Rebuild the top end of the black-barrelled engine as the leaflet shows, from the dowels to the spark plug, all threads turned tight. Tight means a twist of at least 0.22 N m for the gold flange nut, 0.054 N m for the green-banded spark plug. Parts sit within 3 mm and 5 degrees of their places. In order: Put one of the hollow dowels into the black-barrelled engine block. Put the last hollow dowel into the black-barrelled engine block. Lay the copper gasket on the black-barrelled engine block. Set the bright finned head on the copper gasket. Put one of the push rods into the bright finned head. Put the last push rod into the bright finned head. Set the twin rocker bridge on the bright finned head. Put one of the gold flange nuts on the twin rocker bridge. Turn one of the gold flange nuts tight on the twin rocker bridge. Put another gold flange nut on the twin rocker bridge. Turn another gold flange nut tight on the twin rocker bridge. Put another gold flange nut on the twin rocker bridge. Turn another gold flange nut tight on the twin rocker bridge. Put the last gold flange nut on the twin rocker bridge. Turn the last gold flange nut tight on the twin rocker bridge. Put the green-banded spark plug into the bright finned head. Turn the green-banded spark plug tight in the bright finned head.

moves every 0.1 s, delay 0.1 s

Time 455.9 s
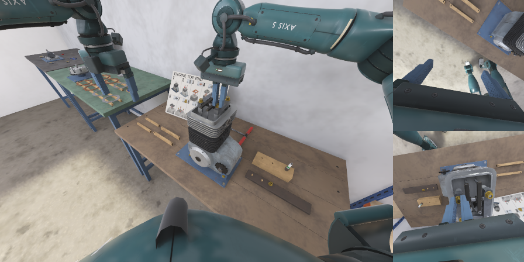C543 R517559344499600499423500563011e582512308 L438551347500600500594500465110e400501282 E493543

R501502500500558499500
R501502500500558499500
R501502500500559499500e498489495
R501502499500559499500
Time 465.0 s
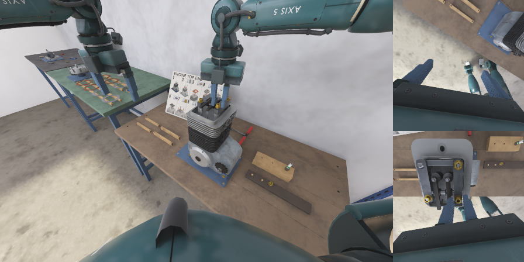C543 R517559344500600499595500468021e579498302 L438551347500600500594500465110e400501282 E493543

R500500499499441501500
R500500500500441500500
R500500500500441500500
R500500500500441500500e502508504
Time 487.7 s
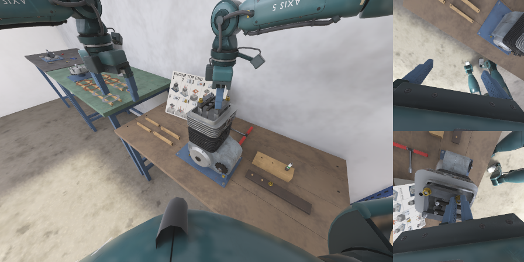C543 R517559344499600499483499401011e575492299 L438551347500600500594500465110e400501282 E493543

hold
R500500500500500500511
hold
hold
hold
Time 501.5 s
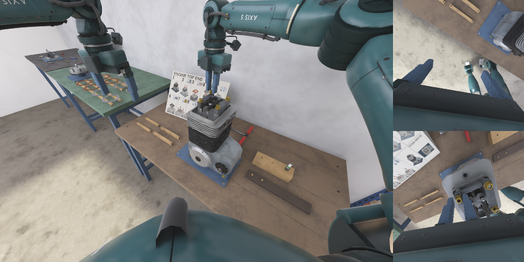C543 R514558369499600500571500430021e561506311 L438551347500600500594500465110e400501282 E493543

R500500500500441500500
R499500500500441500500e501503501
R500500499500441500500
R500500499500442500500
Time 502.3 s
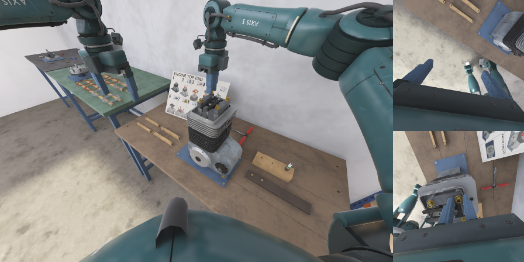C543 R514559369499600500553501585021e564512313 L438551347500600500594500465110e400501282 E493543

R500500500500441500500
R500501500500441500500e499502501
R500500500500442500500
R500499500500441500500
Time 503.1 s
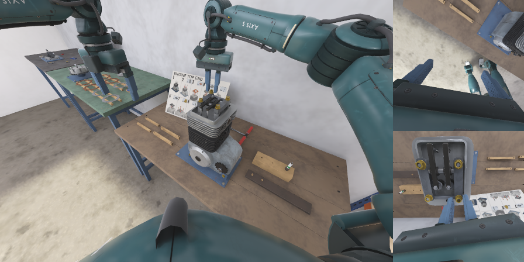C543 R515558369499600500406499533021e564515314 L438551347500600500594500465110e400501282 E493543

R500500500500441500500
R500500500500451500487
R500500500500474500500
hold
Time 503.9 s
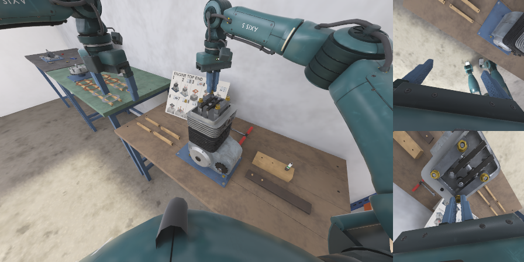C543 R514559369499600500406499466011e565517315 L438551347500600500594500465110e400501282 E493543

R500500500500558500500
R500500500500559500500
R500500500500559500500
R500500500500559500500e499493498
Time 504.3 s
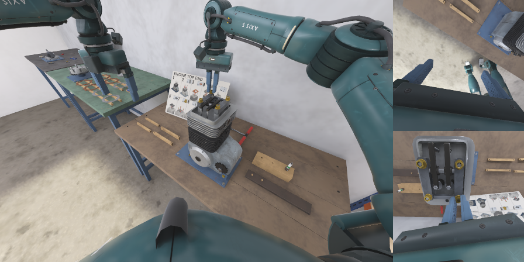C543 R515559369499600500414499551011e565516314 L438551347500600500594500465110e400501282 E493543

R500500499500559500500
R500500499500559499500
R499500500500558500500
R499500500500558500500
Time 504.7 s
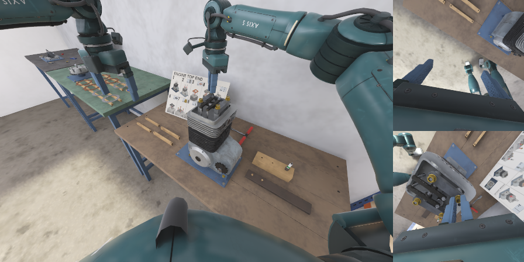C543 R515559369499600500486500599011e564513314 L438551347500600500594500465110e400501282 E493543

R499500500500559500500
R499500500500559500500e498492497
R499500500500559500500
R499500500500559500500
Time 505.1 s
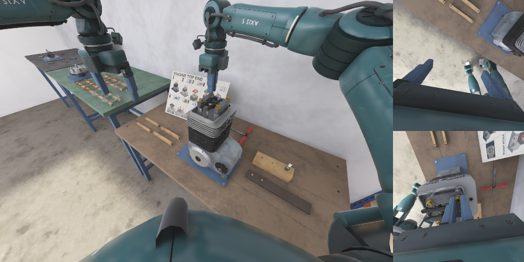C543 R514559369499600500568501573011e564511313 L438551347500600500594500465110e400501282 E493543

R499500501500559500500
R499500501500559499500
R499500501500559499500
R499500501501559500500
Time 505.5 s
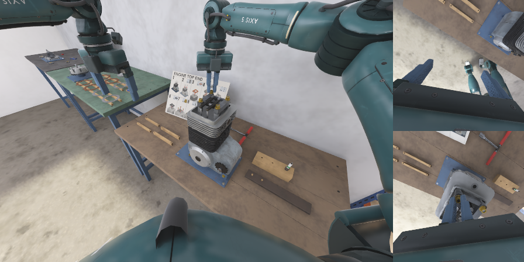C543 R514559369499600499600501492011e563509312 L438551347500600500594500465110e400501282 E493543

R499500501501559500500
R500500501500560499500e495492497
R500500501500559499500
R500500501501559499500
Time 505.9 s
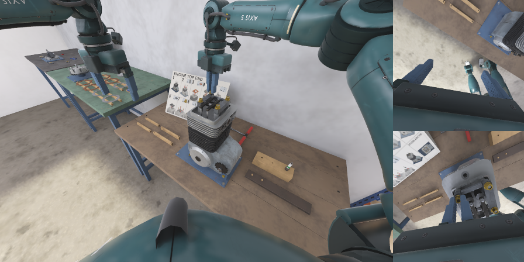C543 R514559369499600499556500417011e562507311 L438551347500600500594500465110e400501282 E493543

R500500501501559499500
R500500501500550500510
R500500501500527500500
hold
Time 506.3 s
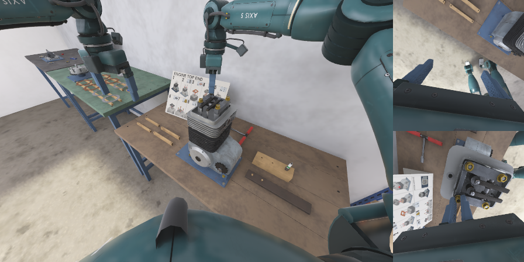C543 R514559369499600500482499402016e560504310 L438551347500600500594500465110e400501282 E493543

hold
R501500500500491500500
R500500500500468500500
R500500500500449500500
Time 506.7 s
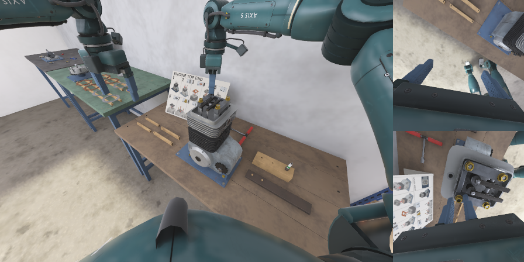C543 R515558369499600500492500400021e560504310 L438551347500600500594500465110e400501282 E493543

R500500500500442500500e503504502
R500500500500441501500
R499500499500440501500
R500501500500442500500
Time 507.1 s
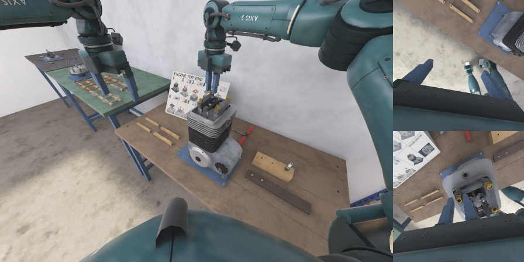C543 R514559369499600500571501430021e562507311 L438551347500600500594500465110e400501282 E493543

R500500500500442500500
R500500500500442500500
R500500499500440500500
R500500499500440500500e501503501
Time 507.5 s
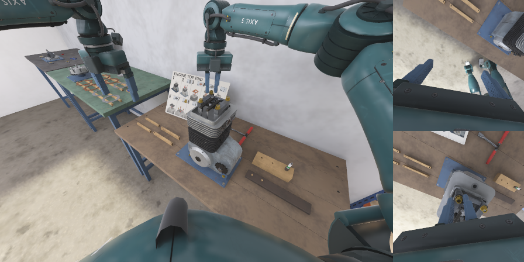C543 R514559369499600500599501512021e563510312 L438551347500600500594500465110e400501282 E493543

R500500500500442500500
R500500500500441500500
R500500500499441501500
R501500500499442500500
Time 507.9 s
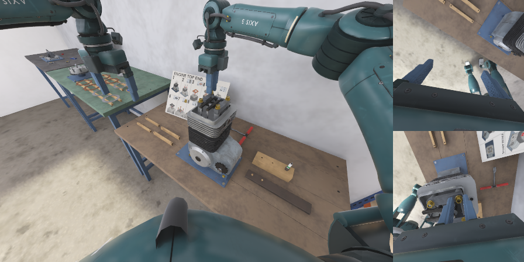C543 R514559369499600500552501585021e564511313 L438551347500600500594500465110e400501282 E493543

R501500500500442500500
R500500500500441500500
R500500500500440501500
R500500500500441501500e501501501
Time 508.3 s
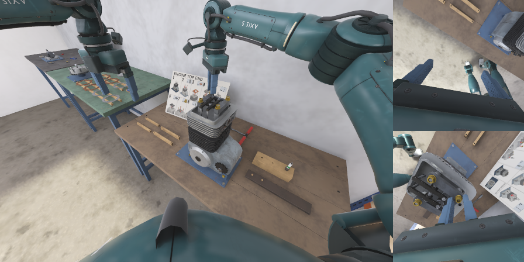C543 R514559369499600500466500594021e564514314 L438551347500600500594500465110e400501282 E493543

R500501500500442500500
R500500500500441500500
R500500501500441500500
R500500501500441500500
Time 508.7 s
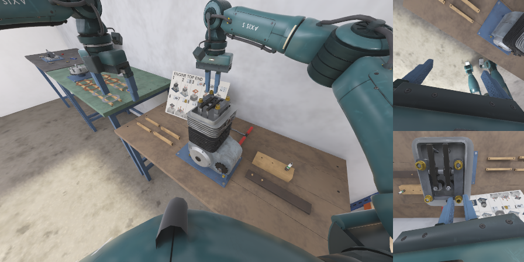C543 R515559369499600500405499532021e565516314 L438551347500600500594500465110e400501282 E493543

R500500500500442500500
R500500500500451500487
R500500500500473500500
hold
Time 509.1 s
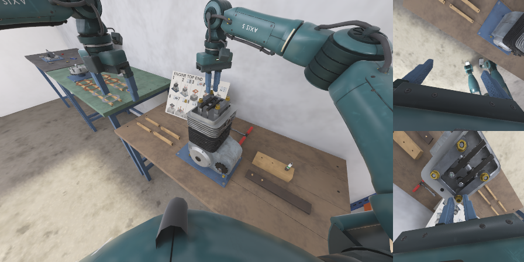C543 R515559369499600500409499458016e565518315 L438551347500600500594500465110e400501282 E493543

hold
hold
R500500500500500500496
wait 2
R500500500500525500500
R500500500500550500500e499494499
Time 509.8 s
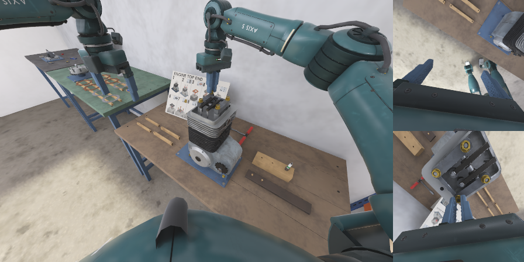C543 R514559369499600500411499455011e565518315 L438551347500600500594500465110e400501282 E493543

R500500500500558500500
R500500500500559500500
R500500500500559500500
R500500500500559500500
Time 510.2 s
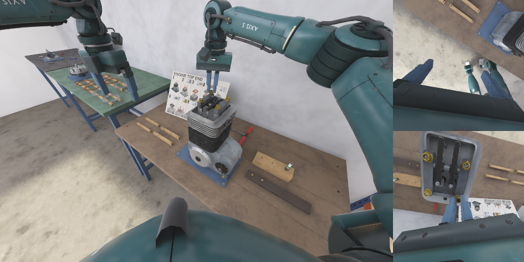C543 R515559369499600500406499535011e565516314 L438551347500600500594500465110e400501282 E493543

R500500500500559500500
R500500500500559500500
R499500500500559500500e498493498
R499500500500559499500
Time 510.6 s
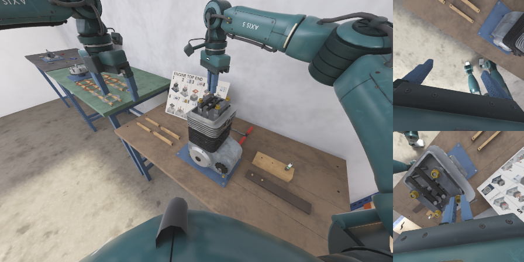C543 R515559369499600500468500595011e565515314 L438551347500600500594500465110e400501282 E493543

R499500500500559500500
R499500500500558500500
R499500500500559500500
R499500500500559500500
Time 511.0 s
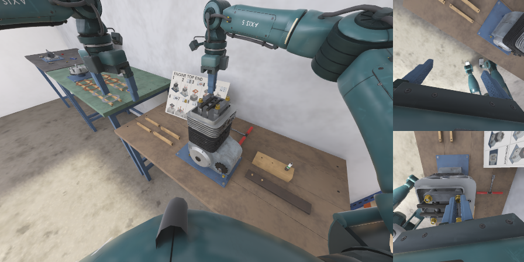C543 R514559369499600500554501584011e564512313 L438551347500600500594500465110e400501282 E493543

R499500500500559500500e498492497
R499500501500559500500
R499500501500559499500
R499500501501560499500
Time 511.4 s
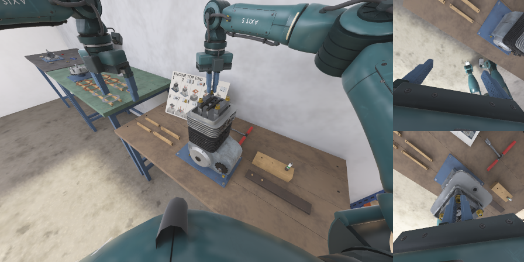C543 R514559369499600499599501511011e563509312 L438551347500600500594500465110e400501282 E493543

R499500501501558499500
R500500501501559500500
R500500501500559500500e496492497
R500500501500559500500
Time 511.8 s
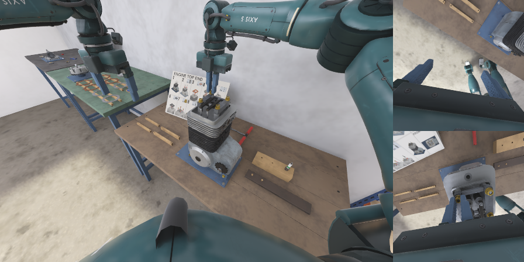C543 R514559369499600500570501429011e562507311 L438551347500600500594500465110e400501282 E493543

R500500501500559499500
R500500501500554499510
R500500501501534499500
R500500500500513500500
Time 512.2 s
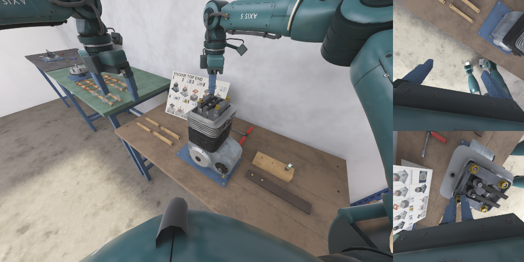C543 R514559369499600499491499400016e560504310 L438551347500600500594500465110e400501282 E493543

R501500500500502500500
R501500500500495500500
R500500500500475500500
R500500500500453500500
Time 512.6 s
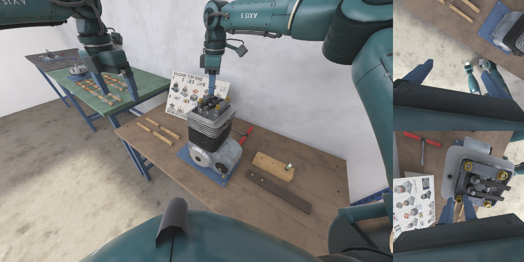C543 R515559369499600500482500402021e560504310 L438551347500600500594500465110e400501282 E493543

R500500500500443500500
R499501500500442500500
R499500500500441501500
R500500500499441501500e501504502
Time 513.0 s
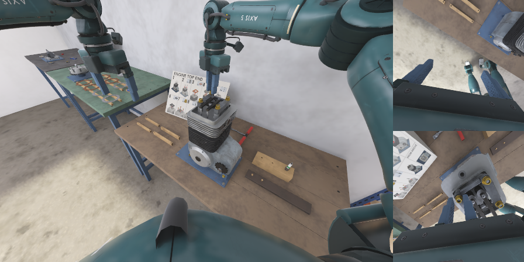C543 R514559369499600500558500418021e562507311 L438551347500600500594500465110e400501282 E493543

R501500499500441500500
R500500499500442500500
R500500500500442500500
R500500500500441500500
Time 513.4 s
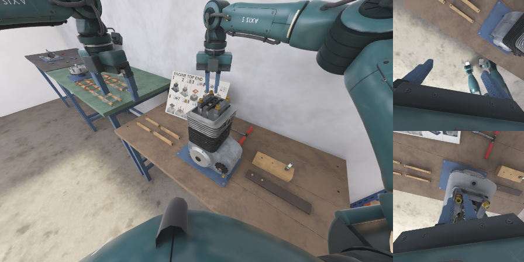C543 R514559369499600500600501494021e563509312 L438551347500600500594500465110e400501282 E493543

R500500500500441500500
R500500500500441501500
R500500500500441501500
R500500500500441500500
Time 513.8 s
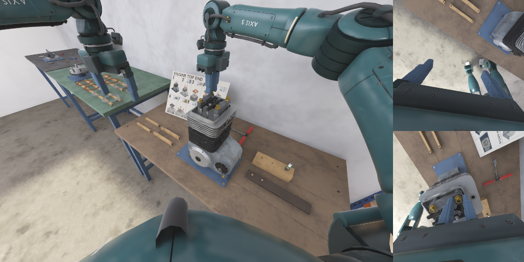C543 R514559369499600500568501574021e564512313 L438551347500600500594500465110e400501282 E493543

R500501500500442500500e500502501
R500500500500441500500
R501499500500441500500
R500500500500441500500
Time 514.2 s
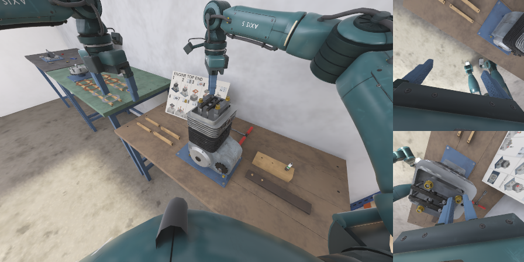C543 R514559369499600500484500599021e564513314 L438551347500600500594500465110e400501282 E493543

R500500500500441500500
R500501500500441500500
R500500500500441500500
R500500500500442500500
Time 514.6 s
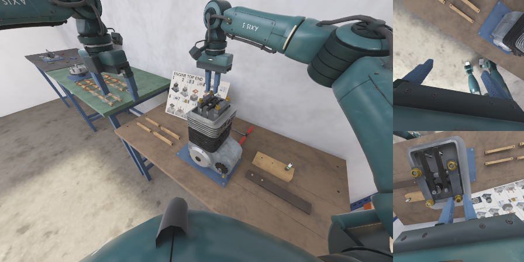C543 R515559369499600500413499549021e565516314 L438551347500600500594500465110e400501282 E493543

R500500500499442500500
R500500501500445500487
R500500501500466500500
R500500500500488500500
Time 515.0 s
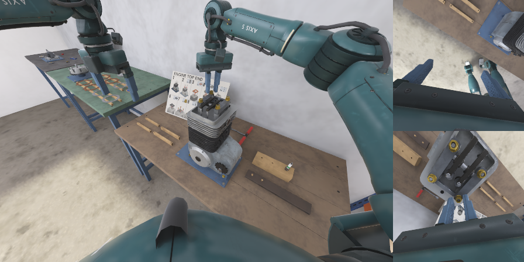C543 R515559369499600500406499465018e565518315 L438551347500600500594500465110e400501282 E493543

hold
R501500500500504499500e500496498
R501500500500525499496e500495498
R501500500500548500500
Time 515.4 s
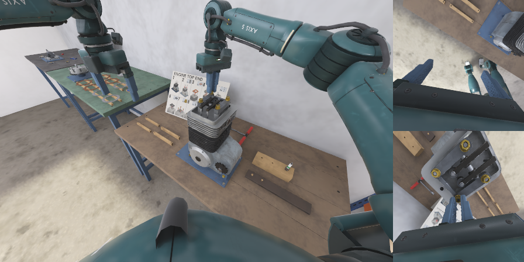C543 R514559369499600500410499457011e565518315 L438551347500600500594500465110e400501282 E493543

R500500499500557500500
R500500499500558500500
R500500499500559500500
R500500499500558500500e500494498
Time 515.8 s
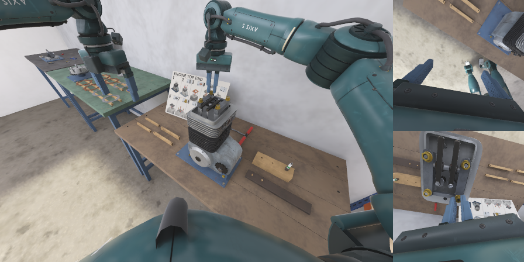C543 R515559369499600500406499535011e565516314 L438551347500600500594500465110e400501282 E493543

R500500499500558500500
R499500499500559500500
R499500499500559500500
R499500499500558500500
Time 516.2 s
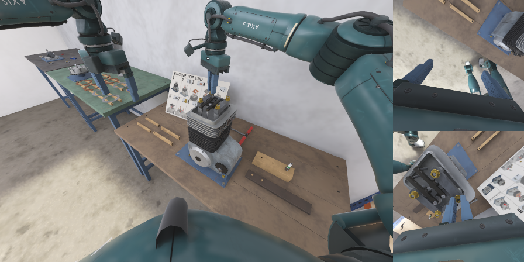C543 R515559369499600500469500595011e565514314 L438551347500600500594500465110e400501282 E493543

R499500500500559500500
R499500500500558500500e496493499
R499500500500559500500
R499500500500559500500
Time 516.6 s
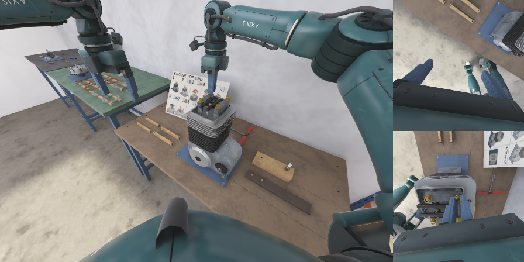C543 R515559369499600500554501584011e564512313 L438551347500600500594500465110e400501282 E493543

R499500501500559500500
R499500501500559500500
R499500501500559500500e496492497
R499500501500559500500
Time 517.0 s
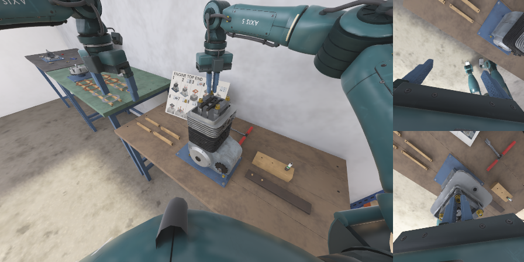C543 R514559369499600500599501511011e563510313 L438551347500600500594500465110e400501282 E493543

R499500502500558499500
R500500502500559499500
R500500502501559499500
R500500501501559499500
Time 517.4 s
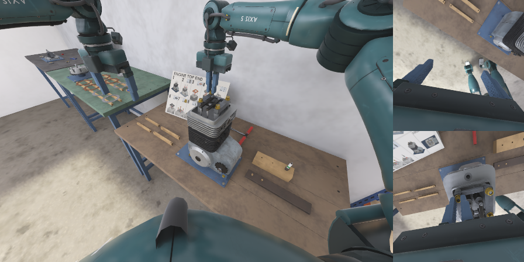C543 R514559369499600499570500429011e562507311 L438551347500600500594500465110e400501282 E493543

R500500501501559499500
R501501501500556500510
R501500501500534500500
R501500501500512500500
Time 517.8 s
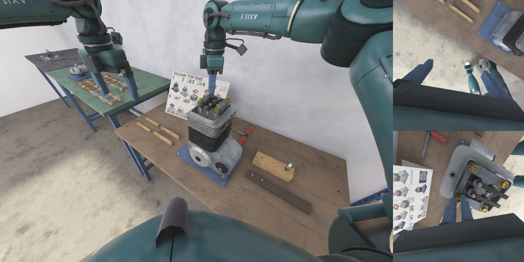C543 R514559369499600500490499400015e561505310 L438551347500600500594500465110e400501282 E493543

hold
hold
hold
R499500500500475500500e500499499
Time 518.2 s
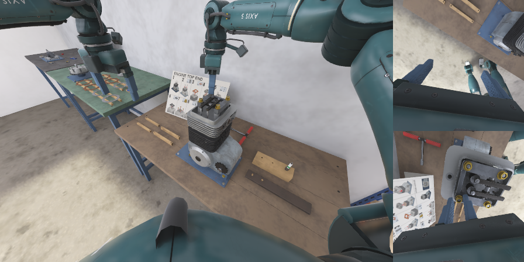C543 R515559369499600500480499402021e561504310 L438551347500600500594500465110e400501282 E493543

R499500500500450500500
R499500500500441500500
R501501500500441500500
R500500500500441500500
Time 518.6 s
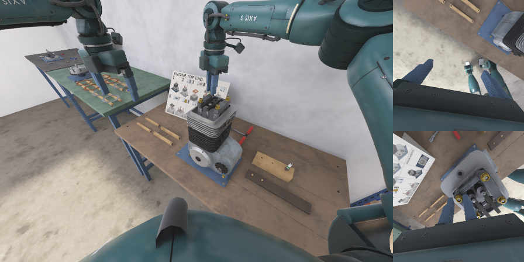C543 R514559369499600500549500413021e561506311 L438551347500600500594500465110e400501282 E493543

R500500500500442501500
R500500500500442501500
R500500499500441500500
R500500499500441500500
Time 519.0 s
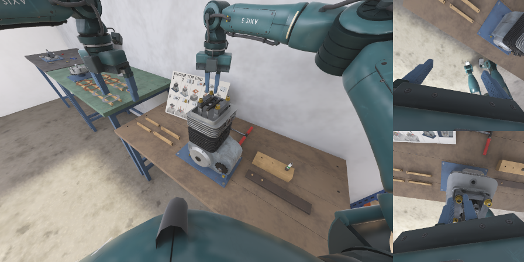C543 R514559369499600500598501482021e563509312 L438551347500600500594500465110e400501282 E493543

R500500500500440500500
R500500500500441500500e501503501
R500500500500441500500
R500499500500442501500
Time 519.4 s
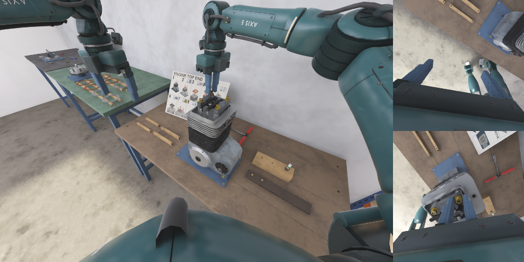C543 R514559369499600500575500566021e563511313 L438551347500600500594500465110e400501282 E493543

R501500500500441501500
R501501500500441500500
R500501500500441500500
R500500500500441500500
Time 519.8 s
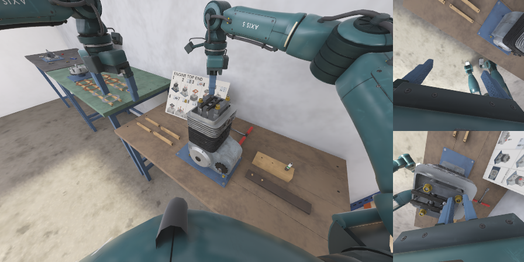C543 R514559369499600500495500600021e565514314 L438551347500600500594500465110e400501282 E493543

R500500500500441500500e499501501
R500500500500442500500
R500499500500442500500
R500500500500441500500
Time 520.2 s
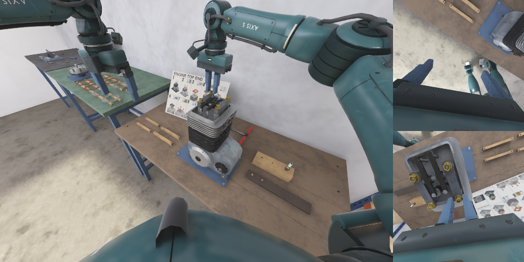C543 R515559369499600500419499559021e565515314 L438551347500600500594500465110e400501282 E493543

R500500501500441500500
R500500500500441500500
R500501500500445500487
R500500500500466500500
